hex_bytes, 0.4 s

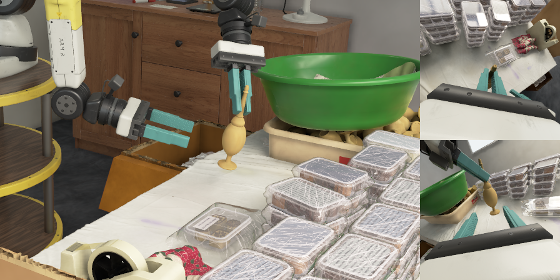R -30 492 1460, 97 23 -7, -9 11 -99, 70. L 88 422 1438, 9 80 -59, -93 -15 -35, 11. Camera 1352, 2 33 94, 100 -5 0

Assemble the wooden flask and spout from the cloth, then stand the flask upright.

9407E26F78008008005D56D07359FA90994C8F7F30
